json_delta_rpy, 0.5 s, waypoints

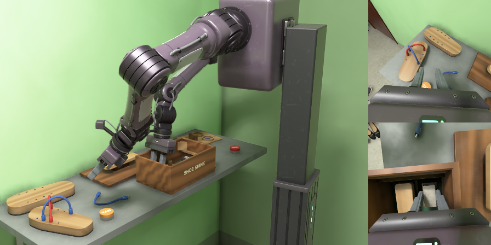R 405 32 48, 5 26 -97, 98 -19 0, 30. L 434 349 151, 63 21 -75, 32 -95 0, 29. Base. Camera -423 1340 729, 45 -84 -31, -88 -48 0

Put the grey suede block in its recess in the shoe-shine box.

{"right": {"position": {"x": 0.8, "y": -0.1, "z": -0.7}, "rotation": {"roll": -0.1, "pitch": 0.1, "yaw": 0.0}, "grip": 0.41}, "left": {"position": {"x": 0.1, "y": 0.0, "z": -0.1}}}
